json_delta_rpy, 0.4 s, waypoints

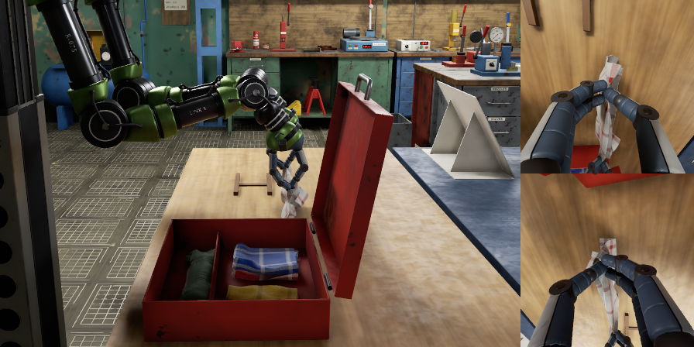R 591 -83 121, 8 0 -100, -100 0 -8, 0, tips 0 -10 145, 12 1 145, -12 2 147. L 591 118 121, 8 0 -100, 100 0 8, 0, tips 0 4 145, 12 -9 146, -12 -10 146. Base. Camera 527 -1522 545, 0 96 -27, 100 0 0

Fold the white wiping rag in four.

{"right": {"position": {"x": -30.0, "y": 0.1, "z": -27.5}, "rotation": {"roll": 0.1, "pitch": -4.6, "yaw": 0.1}, "thumb": {"thumb_x": 0.0, "thumb_y": 15.1, "thumb_z": -7.2}, "index": {"index_x": 0.0, "index_y": -7.4, "index_z": -4.7}, "middle": {"middle_x": 0.0, "middle_y": -13.8, "middle_z": -6.8}}, "left": {"position": {"x": -30.3, "y": 0.1, "z": -27.6}, "rotation": {"roll": -0.1, "pitch": -4.8, "yaw": 0.0}, "thumb": {"thumb_x": 0.0, "thumb_y": -15.0, "thumb_z": -8.1}, "index": {"index_x": 0.0, "index_y": 11.7, "index_z": -5.5}, "middle": {"middle_x": 0.0, "middle_y": 10.7, "middle_z": -4.4}}, "base": {"forward": 0.0, "left": 0.1, "turn_left": 0.0}}
